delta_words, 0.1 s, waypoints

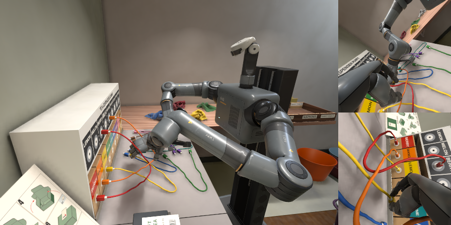R -176 507 789, -61 72 34, -63 -18 -75, 2, tips 15 33 123, 24 58 125, 6 44 66, -13 40 59. L -54 403 638, -23 95 21, 14 24 -96, 13, tips 17 -26 124, 25 -67 125, 6 -44 75, -13 -40 67. Base. Camera 567, 0 33 94, 100 -1 0

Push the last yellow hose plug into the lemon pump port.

R right 55 up 46 near 32 ccw 4 tipright 3 close 2t504507498i499491497m500501497r500501499 L right 61 down 43 away 12 cw 11 tipleft 5 close 1t499501500i500500500m500500500r500500500 B500500500
